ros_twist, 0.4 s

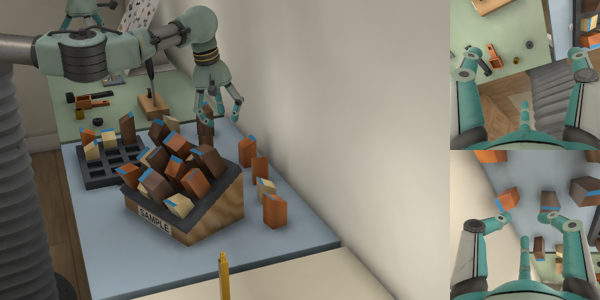R 627 -430 135, 20 3 -98, -54 83 -9, 50, tips 0 -34 147, 28 16 146, -29 16 147. L 446 34 241, 0 0 -100, 0 -100 0, 142, tips 0 82 147, 71 -41 147, -71 -41 147. Base. Camera 5 -1627 681, 42 80 -43, 87 -48 -5

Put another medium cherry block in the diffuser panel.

right_twist: {linear: {x: 0.064, y: -0.040, z: -0.058}, angular: {x: 0.00, y: -0.04, z: -0.28}}
right_gripper: {position: 0.051}
right_thumb: {thumb_x: 0.000, thumb_y: 0.000, thumb_z: 0.000}
right_index: {index_x: 0.000, index_y: 0.000, index_z: 0.000}
right_middle: {middle_x: 0.000, middle_y: 0.000, middle_z: 0.000}
left_twist: {linear: {x: 0.001, y: 0.000, z: 0.000}, angular: {x: 0.00, y: 0.00, z: 0.00}}
left_gripper: {position: 0.142}
left_thumb: {thumb_x: 0.000, thumb_y: 0.000, thumb_z: 0.000}
left_index: {index_x: 0.000, index_y: 0.000, index_z: 0.000}
left_middle: {middle_x: 0.000, middle_y: 0.000, middle_z: 0.000}
cmd_vel: {linear: {x: 0.000, y: 0.000}, angular: {z: 0.000}}
